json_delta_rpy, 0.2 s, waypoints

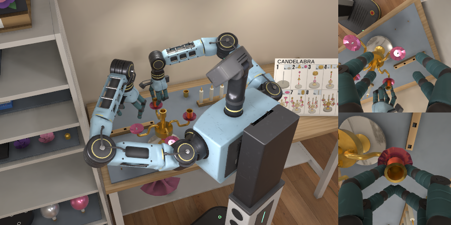R 492 -7 216, -2 1 -100, 97 -24 -2, 23, tips 19 -18 130, 19 21 131, -19 5 127, -19 -5 126. L 383 222 359, 6 -9 -99, 81 58 -1, 65, tips 18 40 131, 19 -41 131, -19 -40 131, -19 40 131. Base. Camera -499 751 1285, 57 -47 -68, -65 -76 -3

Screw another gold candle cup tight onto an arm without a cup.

{"right": {"position": {"x": -12.4, "y": 12.7, "z": 0.3}, "rotation": {"roll": -1.4, "pitch": 0.5, "yaw": -57.9}, "grip": 0.08, "thumb": {"thumb_x": 0.0, "thumb_y": 25.1, "thumb_z": -12.0}, "index": {"index_x": 0.0, "index_y": -39.9, "index_z": -23.0}, "middle": {"middle_x": 0.0, "middle_y": -24.1, "middle_z": -16.1}, "ring": {"ring_x": 0.0, "ring_y": 24.0, "ring_z": -16.1}}, "left": {"position": {"x": 0.2, "y": 0.0, "z": 0.0}, "rotation": {"roll": 0.2, "pitch": 0.1, "yaw": -0.7}, "grip": 0.59, "thumb": {"thumb_x": 0.4, "thumb_y": 0.4, "thumb_z": -0.1}, "index": {"index_x": 0.0, "index_y": -0.9, "index_z": 0.0}, "middle": {"middle_x": 0.0, "middle_y": 0.3, "middle_z": 0.0}, "ring": {"ring_x": 0.0, "ring_y": -0.2, "ring_z": 0.0}}, "base": {"forward": -0.1, "left": 0.0, "turn_left": 0.0}}
